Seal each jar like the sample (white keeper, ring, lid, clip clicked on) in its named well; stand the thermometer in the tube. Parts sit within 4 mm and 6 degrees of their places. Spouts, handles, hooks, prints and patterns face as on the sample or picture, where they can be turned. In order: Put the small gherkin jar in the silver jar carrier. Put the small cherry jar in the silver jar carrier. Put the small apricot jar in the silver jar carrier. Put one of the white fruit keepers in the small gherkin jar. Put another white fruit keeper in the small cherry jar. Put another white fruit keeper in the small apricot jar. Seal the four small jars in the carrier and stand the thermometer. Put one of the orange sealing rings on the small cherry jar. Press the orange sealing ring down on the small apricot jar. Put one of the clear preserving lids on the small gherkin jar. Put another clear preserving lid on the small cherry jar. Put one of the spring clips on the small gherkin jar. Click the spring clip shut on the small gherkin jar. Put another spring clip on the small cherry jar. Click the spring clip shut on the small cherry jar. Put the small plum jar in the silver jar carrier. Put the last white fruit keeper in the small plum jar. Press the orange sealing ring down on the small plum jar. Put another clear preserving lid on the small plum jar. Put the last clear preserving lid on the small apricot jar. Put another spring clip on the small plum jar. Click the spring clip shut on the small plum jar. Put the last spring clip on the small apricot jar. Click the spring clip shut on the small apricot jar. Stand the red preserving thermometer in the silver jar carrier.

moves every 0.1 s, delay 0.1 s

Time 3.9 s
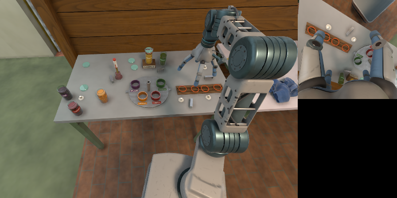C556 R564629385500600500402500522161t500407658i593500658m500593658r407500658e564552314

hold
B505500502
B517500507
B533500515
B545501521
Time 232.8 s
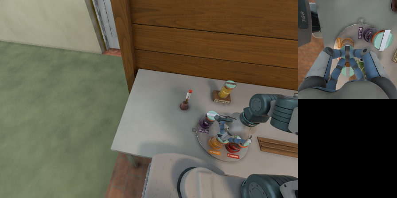C556 R590653305500600500583500556017t500483658i519500657m500518658r481500657e588548245

Rt500506500i495500500m500494500r505500500
Rt500506500i495500500m500494500r505500500
Rt500506500i495500500m500494500r505500500
Rt500505499i495500500m500494499r505500500
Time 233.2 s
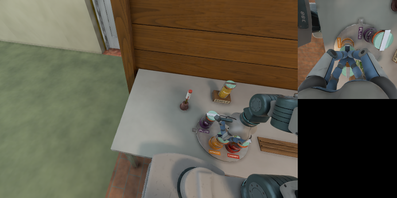C556 R590653305500600500583500556003t500490658i514500658m500512658r486500658e588548244

R500503500i494500499m500494499r506500499
R500507500i493500499r507500499
R500509500t500505498i494500497m500494497r506500497
R500511500t500508496i490500494m500489494r510500494
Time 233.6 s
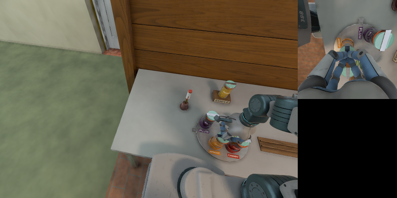C556 R591654305500600500583500556000t500491659i512500659m500510659r487500659e588547245

R500514500t500512494i484500491m500484491r516500491
R500515500t500514493i481500490m500481489r518500490e497502509
R501515500i482500490
hold
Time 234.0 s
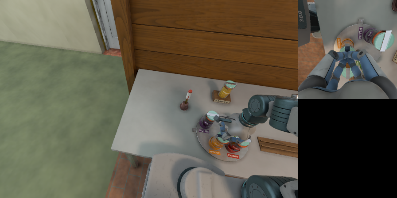C555 R591654305500600501583500556000t500492658i511500658m500509658r489500658e588548246

Rt500513493
hold
R501514499
R501512499
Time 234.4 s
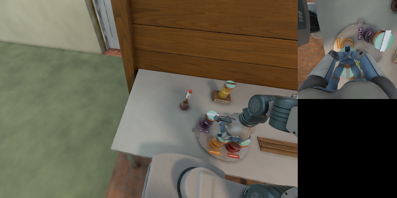C555 R591654305500600501583500556000t500492658i511500658m500509658r489500658e588548246

R501509500
R502506500
R502504500
R502501500
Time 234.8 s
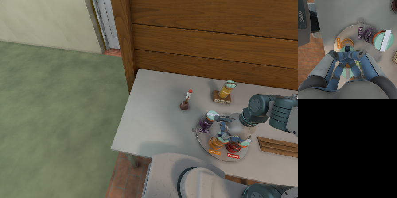C556 R591654305500600500583500556000t500492658i511500658m500509658r489500658e588548246

R501499500
R500496500
R500493500
R500495500
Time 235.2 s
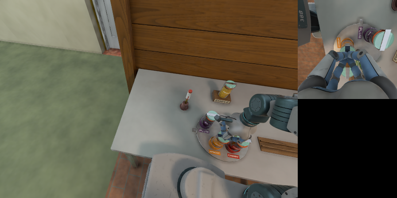C556 R591653305500600500583500556000t500492658i511500658m500509658r489500658e587548244

hold
hold
R497493504
R495486509500499500500t500504496i491500494m500492494r509500494
